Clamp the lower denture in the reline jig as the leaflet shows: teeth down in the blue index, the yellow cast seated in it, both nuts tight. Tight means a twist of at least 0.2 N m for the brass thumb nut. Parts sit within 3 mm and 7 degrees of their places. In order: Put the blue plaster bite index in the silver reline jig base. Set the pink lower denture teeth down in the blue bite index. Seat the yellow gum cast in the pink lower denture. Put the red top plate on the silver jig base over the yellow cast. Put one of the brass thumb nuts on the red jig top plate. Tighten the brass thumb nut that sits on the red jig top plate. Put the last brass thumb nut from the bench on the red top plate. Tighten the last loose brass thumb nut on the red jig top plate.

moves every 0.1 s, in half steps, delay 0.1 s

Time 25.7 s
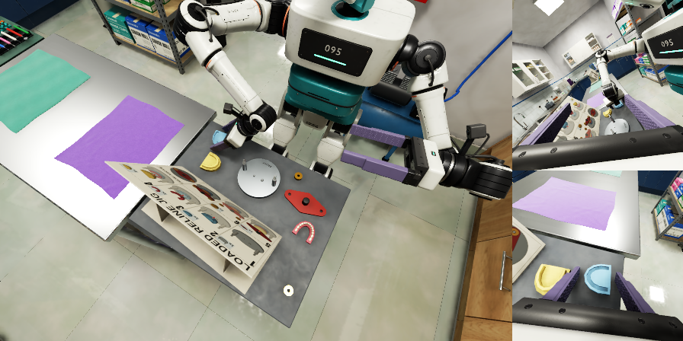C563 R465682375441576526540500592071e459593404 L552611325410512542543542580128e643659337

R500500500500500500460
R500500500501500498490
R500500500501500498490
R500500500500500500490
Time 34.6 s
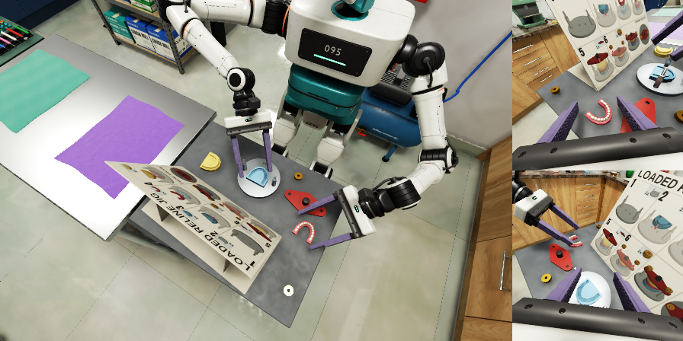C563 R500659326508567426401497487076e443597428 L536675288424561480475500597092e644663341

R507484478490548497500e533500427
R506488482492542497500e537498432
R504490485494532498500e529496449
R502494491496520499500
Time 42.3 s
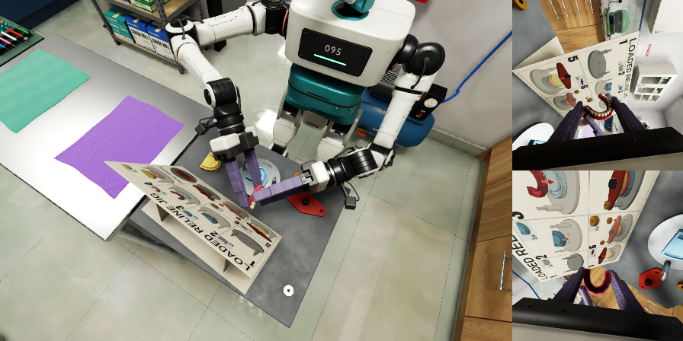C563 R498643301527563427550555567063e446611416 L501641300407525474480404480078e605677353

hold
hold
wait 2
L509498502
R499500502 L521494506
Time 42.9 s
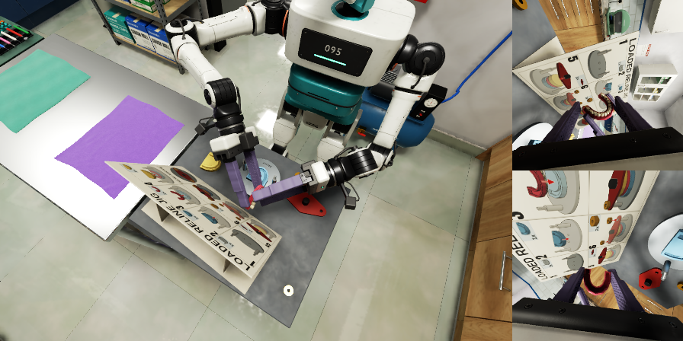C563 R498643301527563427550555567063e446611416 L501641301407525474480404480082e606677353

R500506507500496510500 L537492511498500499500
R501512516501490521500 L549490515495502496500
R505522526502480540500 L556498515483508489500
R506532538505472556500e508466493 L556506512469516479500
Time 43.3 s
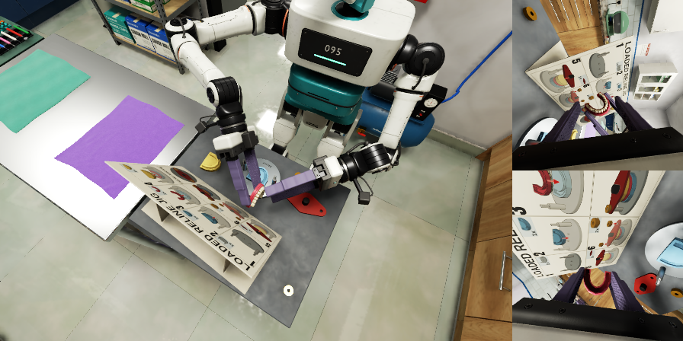C563 R499645304522568430535562571063e446610416 L511640303407527474476404487082e613678352

R505540546507466570500 L554518508450524467500
R503542552508462579500 L551526506436530459500
R502542554508460582500 L548534504430534454500
R500540553507460583500e527458475 L547536501426534451500
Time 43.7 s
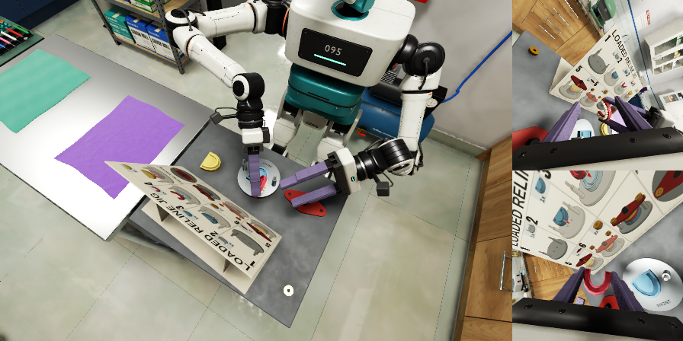C563 R499654315499577436477562575063e449602413 L522645305412542477452420535082e628670344

R503540552507462583500e533460467 L548538499425534450500
R504538551508462582500e540464460 L548536496428534450500
R502538547507462576500e544472458 L544530496432532453500
R503538542507466570500e547482455 L538526496442528461500
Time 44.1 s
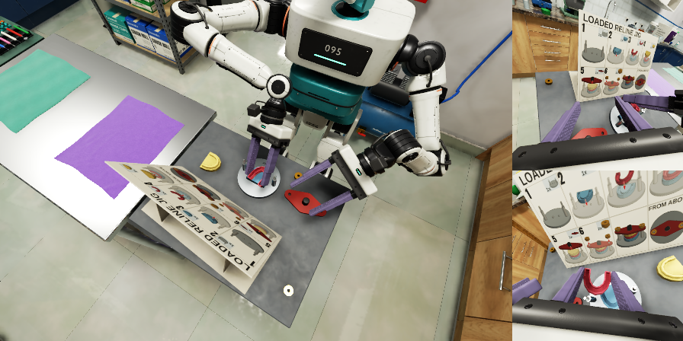C563 R500663326471571436427528563063e457594406 L533653304425558470446472580082e640661338

R503538535505474556500e543494457 L528520499456520472500
R503536522504482538500e534502465 L518512499473514482500
R502530511503490520500 L508506499487508490500
R501522506501496508500
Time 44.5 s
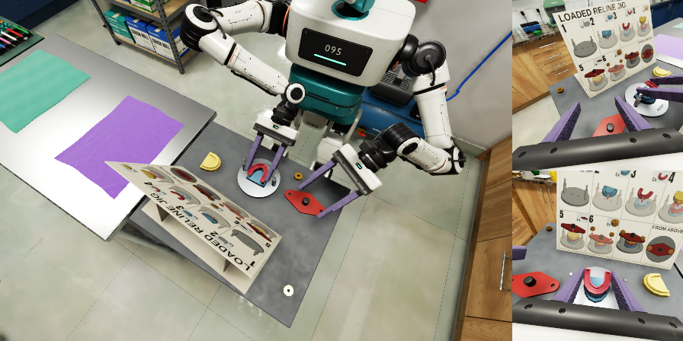C563 R501670332460561432414501551063e464594398 L537656304430561464454500589082e645658338

R500512503
hold
R500500500
hold
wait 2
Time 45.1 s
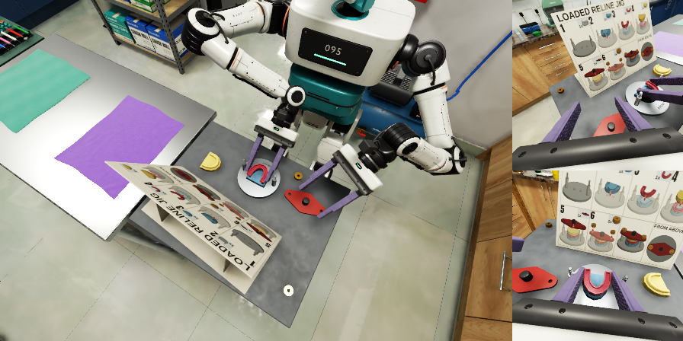C563 R501672332460561432414500551063e464595397 L537656304430562464454500589082e645658338

R500502500
R500506500
R500508500501500498500
R500510500
R500512500
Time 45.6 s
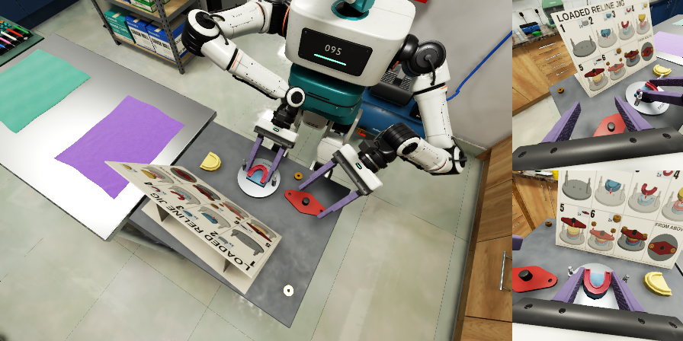C563 R501673332460562432414500551063e464596397 L537656304430562464454500589082e645658338

R500510500
R500508500
hold
hold
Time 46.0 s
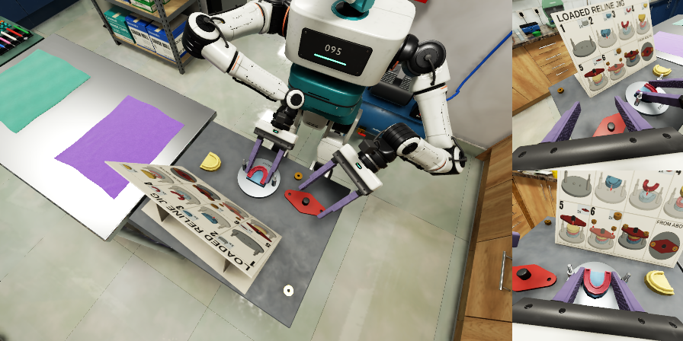C563 R500675332460562432414500551063e464597397 L537656304430562464454500589082e645658338

R500502500500500500514
R500502500500500500509
hold
hold
hold
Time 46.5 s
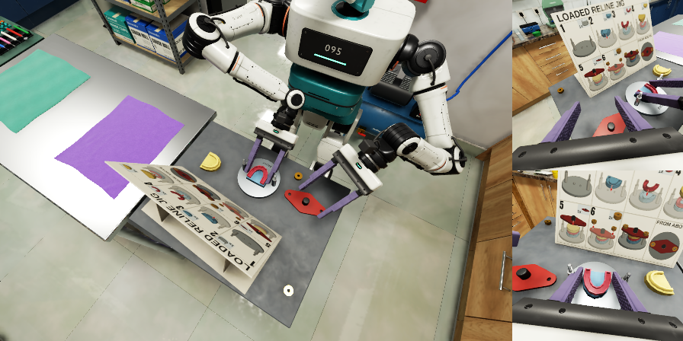C563 R501675332460562432414500551077e465597397 L537656304430562464454500589082e645658338

hold
hold
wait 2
R504494508
R508486516
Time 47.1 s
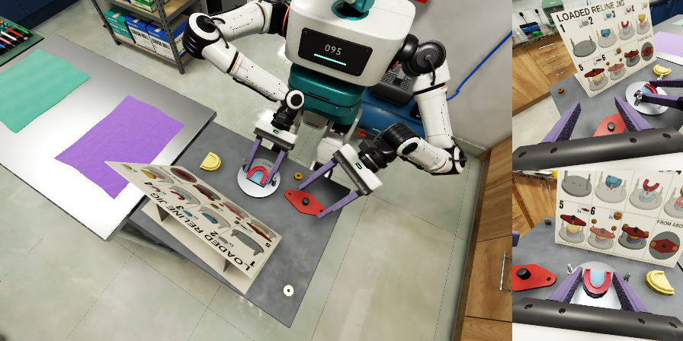C563 R501675332460562432414500551072e464597397 L537656304430562464454500589082e645658338

R517474528
R522464537e508474503
R522452540e511466506
R518446536e503464512
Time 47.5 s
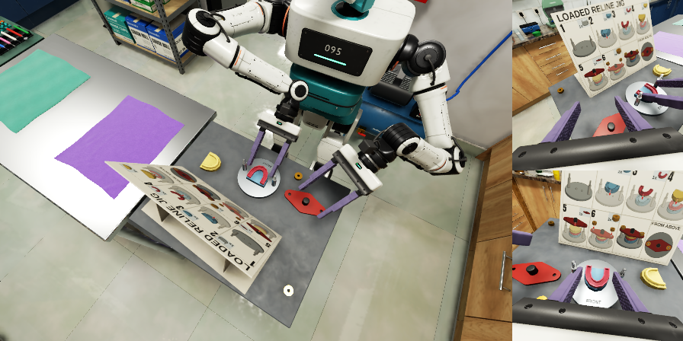C563 R504668339460562432414500550072e466592398 L537656304430562464454500589082e645658338

R498446526501500498500e485464529
R473452515504500498500
R443468509508498496500
R418484508511496496512
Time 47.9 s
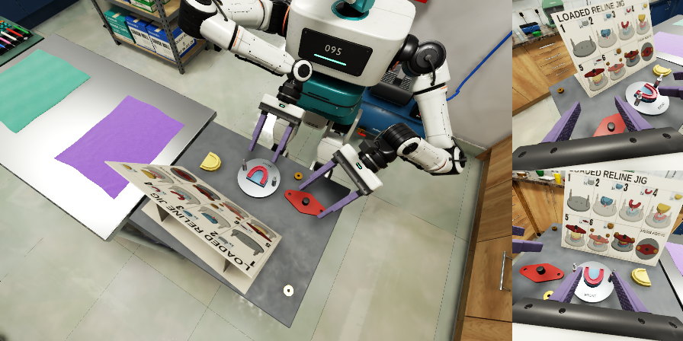C563 R502657344461563433413500550072e458586408 L537656304430562464454500589082e645658338

R401494508512496494500
R396498508512496494500e432516619
R393502509510496493500e447520618
R397504509510498493500
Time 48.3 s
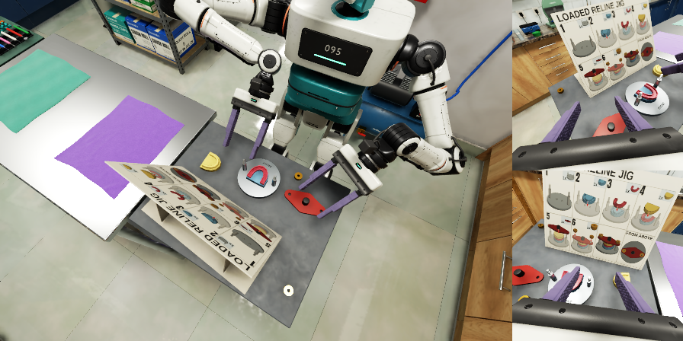C563 R480656345467571438412500547084e443589434 L537656304430562464454500589082e645658338

R411512508511498496500
R428524505510498497500
R454540505505498496500
R476552502
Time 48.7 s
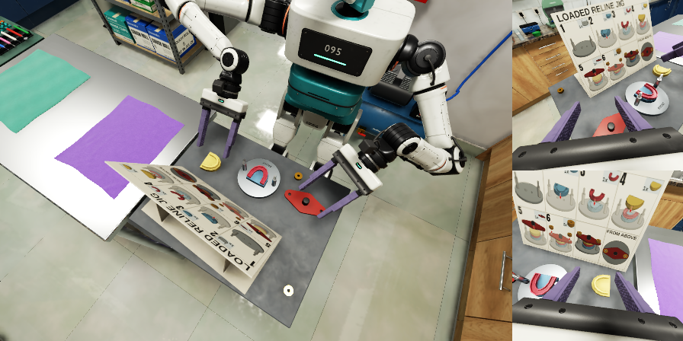C563 R463660347471576442411500546084e439596447 L537656304430562464454500589082e645658338

R492556501502500501500e496518492
R497554500e498514486
R500540500e498512489
R502526501
